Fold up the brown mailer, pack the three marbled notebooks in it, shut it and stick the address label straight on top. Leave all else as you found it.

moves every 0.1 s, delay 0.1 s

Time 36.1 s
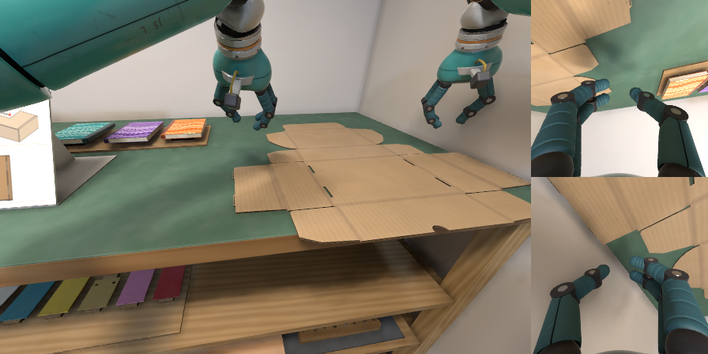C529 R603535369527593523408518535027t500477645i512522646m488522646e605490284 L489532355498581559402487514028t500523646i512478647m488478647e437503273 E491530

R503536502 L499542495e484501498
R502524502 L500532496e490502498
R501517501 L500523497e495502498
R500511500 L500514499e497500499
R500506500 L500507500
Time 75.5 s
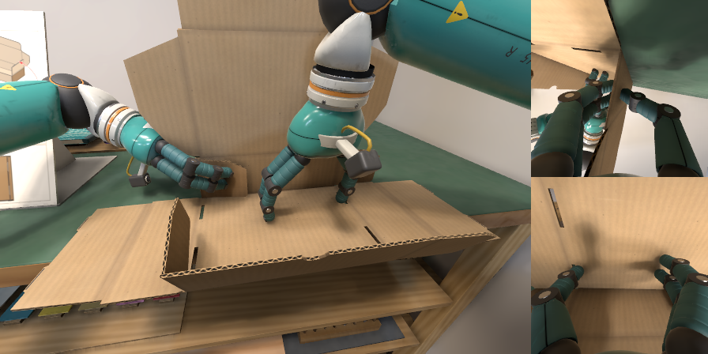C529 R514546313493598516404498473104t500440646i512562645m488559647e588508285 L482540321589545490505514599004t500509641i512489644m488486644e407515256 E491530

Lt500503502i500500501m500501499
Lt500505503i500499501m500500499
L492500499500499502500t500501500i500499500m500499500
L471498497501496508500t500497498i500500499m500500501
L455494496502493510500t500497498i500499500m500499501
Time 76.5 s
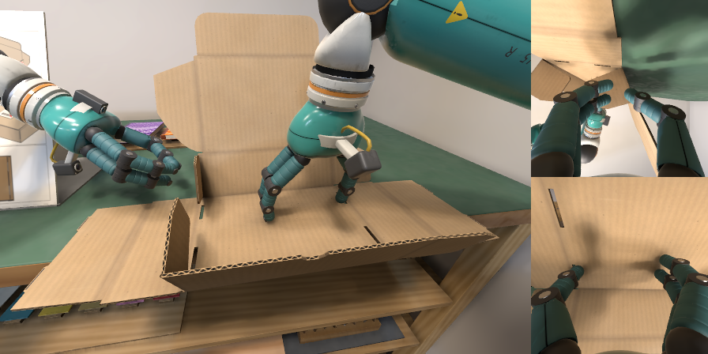C529 R514546313493598516404497473104t500440646i512563645m488559647e588508285 L462537320582557502491508599027t500521644i512478646m488476645e391510247 E491530

Lt500509501i500493500
Lt500505501i500496500
hold
hold
R499482500t500505500i500495502m500496500 L501493494505502506500t500507500i500493500m500493500e495498497
R498461500500500500500t500515501i500487503m500488501e496476515 L502485487509504512500t500515500i500485500m500485500
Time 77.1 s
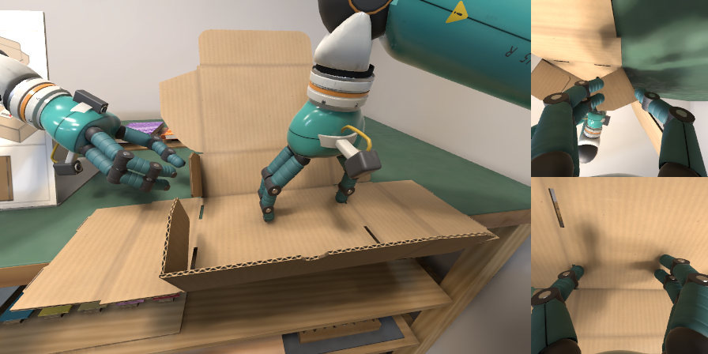C529 R514543313494599516404498473101t500441646i512561646m488558647e587507286 L462536319580560503492506600046t500532646i512469647m488470646e391510247 E491530

R502451498499498506500t500526500i500480502m500480501e513468510 L502480484511505514500t500522500i500478500m500477500
R511459495497497513500t500531497i500475500m500476499e528478497 L503482483511505514500t500524500i500476500m500475500
R515469494496495517500t500493499i500500499m500500499 L504483483511505514500
R516480494496494518500t500491500i500500499m500500499 L504484483511505514500
R515484494498494518500t500493500i500495499m500495499 L504482484511506514500
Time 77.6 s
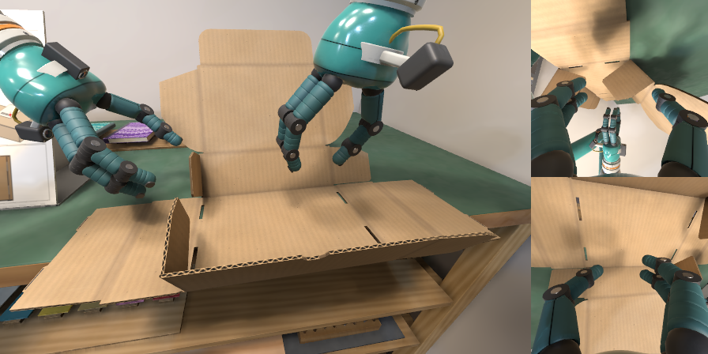C529 R518523311470595511409475467070t500456646i512544647m488542647e601498284 L463526310563577512503483599102t500560646i512442647m488441647e383500245 E491530

R514488493499494517500t500505499i500489499m500488499 L503485485510506513500
R509494495500496511500t500510500i500488500m500495500 L502491491506504508500i500499500
Rt500511500i500495500m500495500
Rt500505500i500496500 L500501500
Rt500503500i500497500m500498500
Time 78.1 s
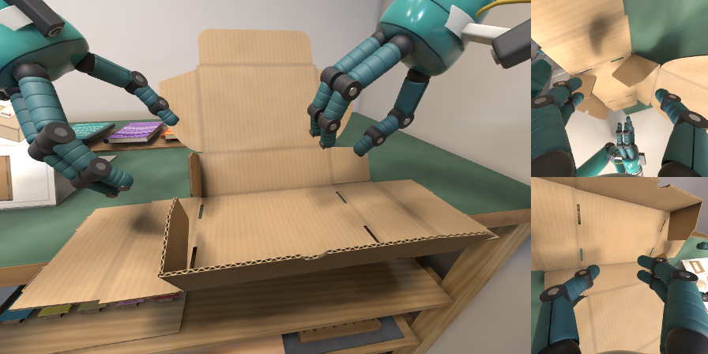C529 R522519309454589508416461462048t500467646i512532647m488531647e610500276 L464521306553583516511474596103t500561646i512440647m488440646e382496247 E491530

Rt500513497i500488498m500489498
Rt500501500i500499500m500499500 L500500500500500500500
Rt500499500 L500500499
R500501500500500499500 L500500498
hold
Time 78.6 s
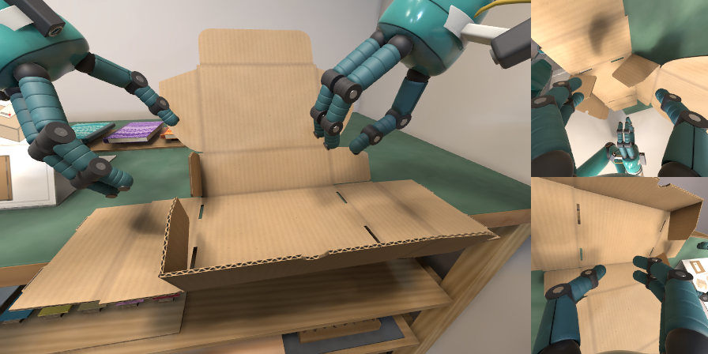C529 R522520309455589508416461462041t500470645i512528647m488528646e610500276 L464521306553583516511475596103t500561646i512440647m488440646e382496246 E491530

hold
hold
L500500500
hold
L500499499
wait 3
Re497506499
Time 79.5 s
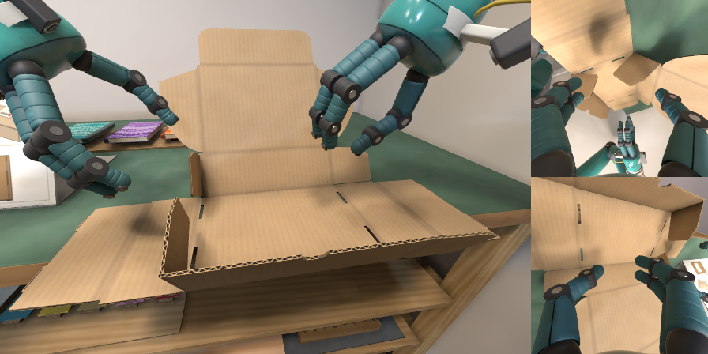C529 R522520309455589508416461462043t500469645i512530647m488529646e610500276 L464521306553583516511475596103t500561646i512440647m488440646e382495246 E491530

Re490517499
Re483526498
R500501501e479530497
Re477528497
Re475526497
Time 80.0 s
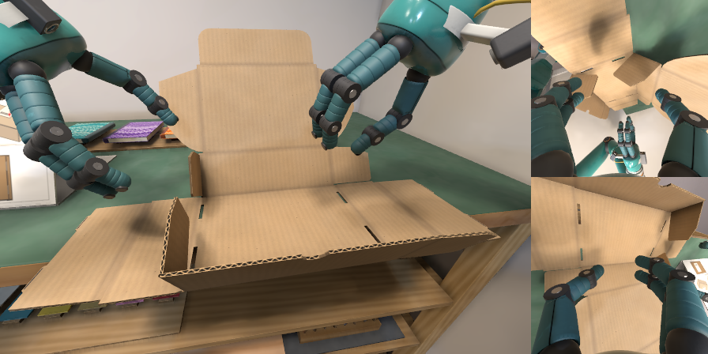C529 R522520309455589508416461462043t500469645i512530647m488529646e601512275 L464521306553583516511474596103t500561646i512440647m488440646e382495246 E491530

Re478521497
hold
hold
R505498496502497507500e518500489 L505496496504504506500
R510496492504494514500e536500475 L510492492507508512500
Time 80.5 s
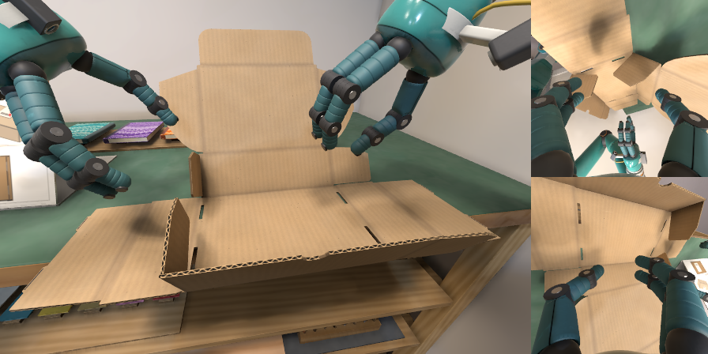C529 R523519308452587508418458460043t500469645i512530647m488530646e598518272 L465520305551584517514473595103t500561646i512440647m488440646e382494247 E491530

R512497489506492517500e538503466 L515491493508510513500
R511499488507492517500e527512461 L517494496507512513500
R510501487508492516500e517519458 L518497498506513513500
R512502487510492515500e512521457 L519498499506513512500
R515503484511491513500 L519499499506513512500
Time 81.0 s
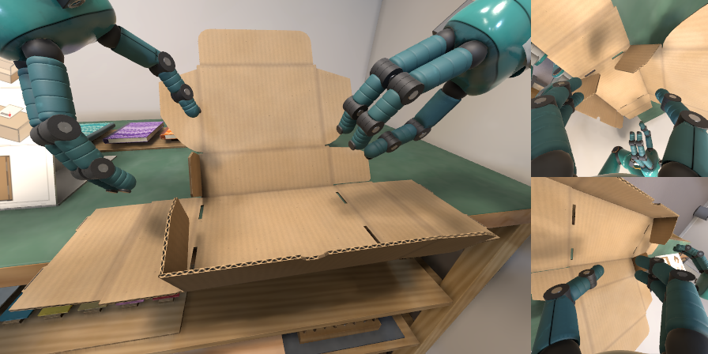C529 R528519302427568511440445443043t500469645i512530647m488530646e611524252 L473517303534592519541467585104t500561646i512440647m488440646e391488259 E491530

R517504481512490511500 L519500499505513513500
R519502479514490510500 L519498499505513512500
R520504478515490509500 L518501500505513512500
R521504477515490508500 L517504501505514512500
R521504478515490507500 L516507502504514512500
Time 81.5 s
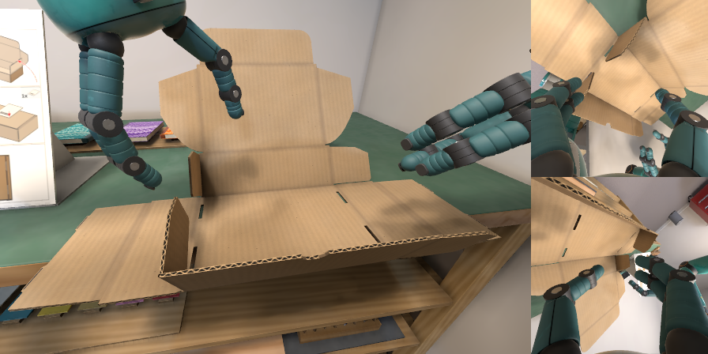C529 R537520292416552512459452422043t500469645i512530647m488530646e615531227 L482518303519596521565472571104t500561646i512440647m488440646e403482270 E491530

R519505479515489507500 L514511503503514511500
R517506481514488506500e492508472 L512514505502515510500
R515507483513487506500 L510517506502516511500
R513508485513486505500 L509519506502516511500
R512509486512485504500 L509521506502515510500
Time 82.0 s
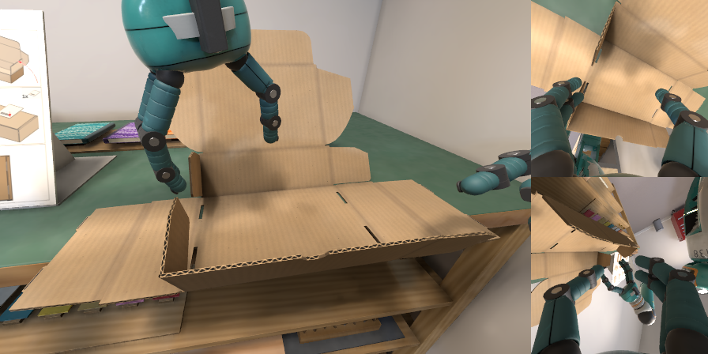C529 R547523282408539505482471406043t500469645i512530647m488530646e612535213 L488525305504597523587485547104t500561646i512440647m488440646e415480275 E491530

R510509487512485504500 L509521507502515510500
R509509487512485504500 L508523507502515510500
R509509487511485503500e505497500 L508525506501515510500
R508509488511484503500e515488501 L507527504501512507500
R508509489510485503500e520484501 L505528503501508504500
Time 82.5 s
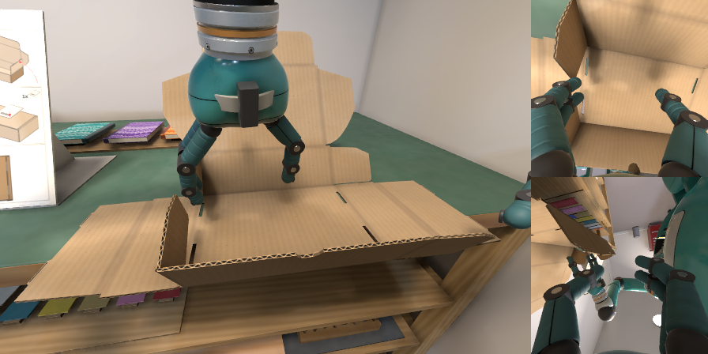C529 R552528273407533485514495401043t500469645i512530647m488530646e614533212 L493539309492596526598503520104t500561646i512440647m488440646e424483278 E491530

R505505493507491502500e513488500 L502526502
L500525500500501501500
L500512500
L499511499
hold
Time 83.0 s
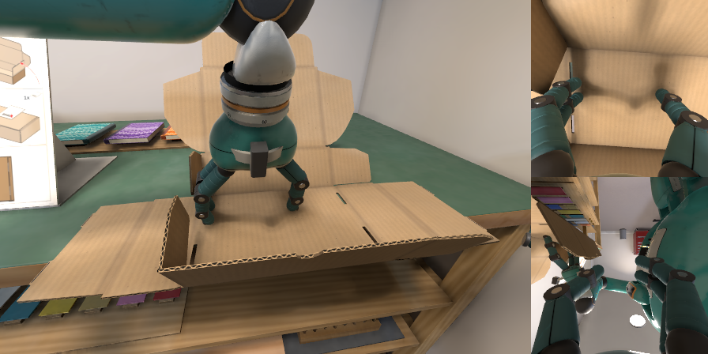C529 R554530271408533480522502402043t500469645i512530647m488530646e617531212 L494546310492596528599503516104t500560645i512440647m488439646e425486278 E491530

Lm500501501
Lt500501500
hold
R500499502 Lm500502502
R500499503 Lt500501501
hold
